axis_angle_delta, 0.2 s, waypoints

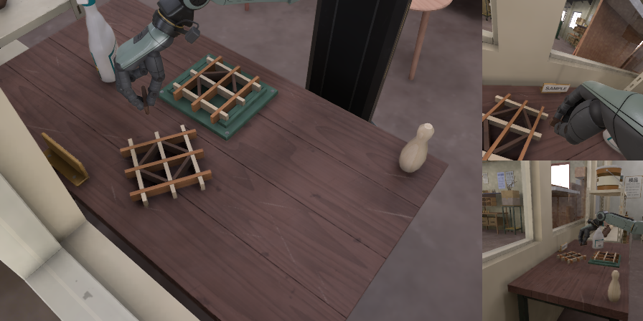R 569 -247 106, 21 11 -97, 68 -74 6, 3, tips 20 45 148, 31 66 150, 10 67 149, -14 52 68. Base. Camera 1016 297 777, -50 -33 -80, -53 85 -2

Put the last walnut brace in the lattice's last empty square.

position: -1.5 1.1 0.0; rotation: 0.02 -0.01 1.00 9.6; gripper: 0.0; thumb: 0.3 3.0 -1.3; index: -0.4 -1.6 -0.7; middle: -0.3 -1.6 -0.8; ring: 0.0 0.0 0.0
base: 0.0 0.0 0.0
